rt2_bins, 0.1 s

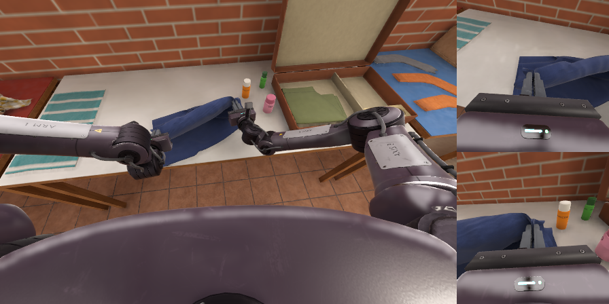R 661 -54 99, 96 25 -15, 25 -97 0, 4. L 469 252 146, 85 22 -48, 25 -97 0, 3. Base. Camera 121 -2 612, 48 -2 -88, -4 -100 0

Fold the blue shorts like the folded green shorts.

0 132 129 132 130 124 128 255 134 130 138 129 127 128 255 128 128 128
